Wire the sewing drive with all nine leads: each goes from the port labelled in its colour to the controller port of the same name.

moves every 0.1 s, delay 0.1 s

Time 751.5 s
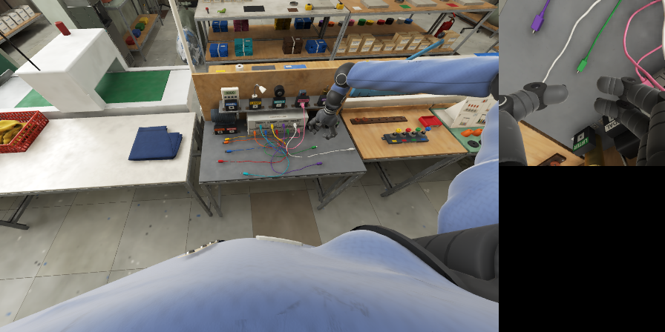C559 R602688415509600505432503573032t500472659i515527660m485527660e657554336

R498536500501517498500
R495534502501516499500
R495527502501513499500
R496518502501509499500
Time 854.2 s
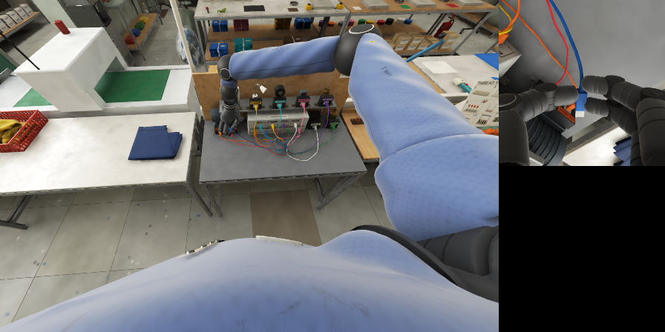C559 R473678416493600504433498426005t500484658i515509659m485514660e575558377

R499487516500518500500
R500487517500518499500
R500489518499518500500
R500490519499518500500e487491502
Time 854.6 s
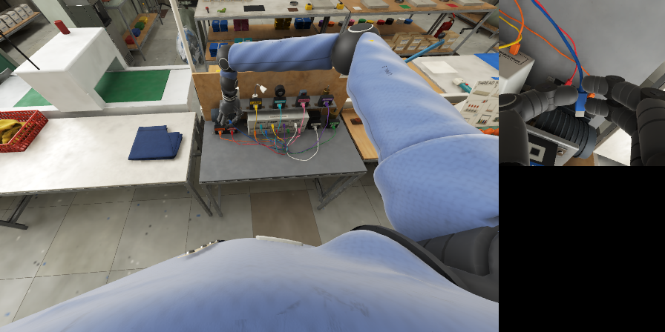C559 R473673424494600505415498448005t500484658i515509659m485514660e573558377

R500491519500518500500e484479503
R499491520500517500500e482476502
R499495520500517500500e483490501
R500496521500516500500e485501501
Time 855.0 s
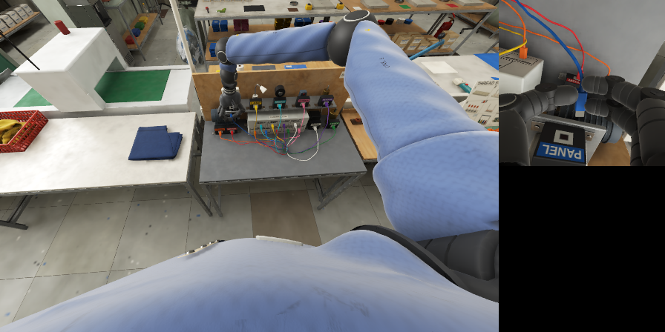C559 R473670433495600505404497473005t500484658i515509659m485514660e567550378

R499501521500510500500
R499502521501504500500
R499502512
hold
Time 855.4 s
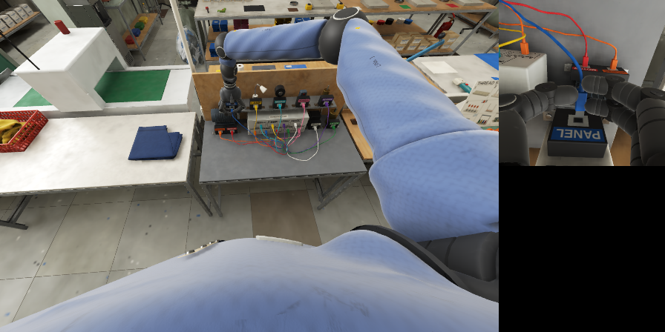C559 R474670443496600505401497489005t500484658i515509659m485514660e561551378

hold
hold
hold
R498499500498501501500
